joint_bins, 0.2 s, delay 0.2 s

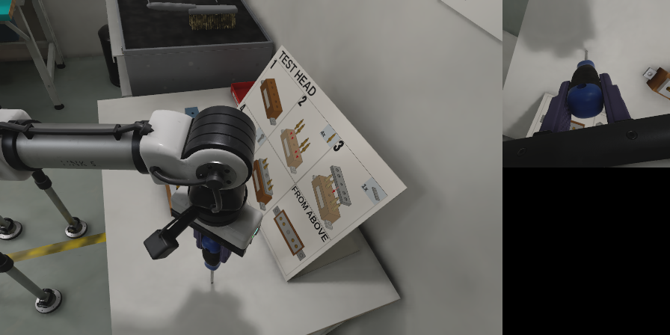R joints 64 102 -85 55 97 -100 -65, 775 -378 170, 0 -1 -100, -85 53 -1, 32. Torso joints 616. Camera 764 -583 617, 13 63 -77, 99 -5 13

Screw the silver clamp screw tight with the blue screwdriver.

128 129 128 127 128 127 128 51 128
